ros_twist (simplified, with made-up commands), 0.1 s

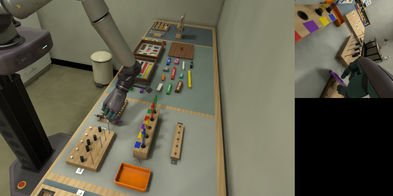R 486 -3 31, -34 0 -94, 0 -100 0, 8, tips 15 31 125, 16 63 125, 7 44 74, -10 40 66, -22 39 59. Base. Camera 752 -544 649, -16 75 -64, 97 25 5

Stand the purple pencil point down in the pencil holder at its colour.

twist: {linear: {x: 0.000, y: 0.000, z: 0.000}, angular: {x: 0.00, y: 0.00, z: 0.00}}
gripper: {position: 0.007}
thumb: {thumb_x: 0.000, thumb_y: 0.000, thumb_z: 0.000}
index: {index_x: 0.000, index_y: 0.000, index_z: 0.000}
middle: {middle_x: 0.000, middle_y: 0.000, middle_z: 0.000}
ring: {ring_x: 0.000, ring_y: 0.000, ring_z: 0.000}
little: {little_x: 0.000, little_y: 0.000, little_z: 0.000}
cmd_vel: {linear: {x: 0.000, y: 0.000}, angular: {z: 0.00}}
